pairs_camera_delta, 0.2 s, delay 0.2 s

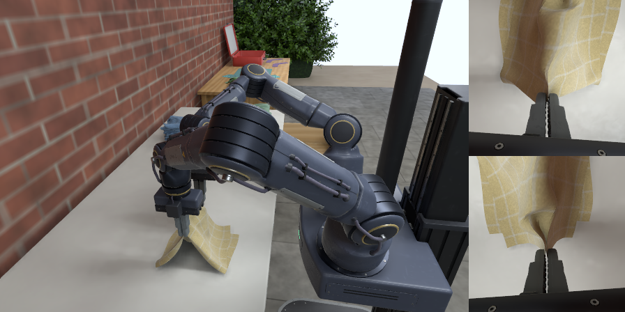R -102 126 928, 2 92 40, -98 -6 18, 2. L -132 196 793, 4 89 46, 98 6 -20, 3. Base. Camera 1457, -3 -89 -46

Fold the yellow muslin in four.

R: position x=-1 y=-32 z=-16 rotation rx=+0.5 ry=+0.1 rz=-0.1 grip=+1 | L: position x=+0 y=-31 z=-16 rotation rx=+0.0 ry=+0.1 rz=+0.0 grip=+1 | base forward=+0 left=+0 turn_left=+0.0
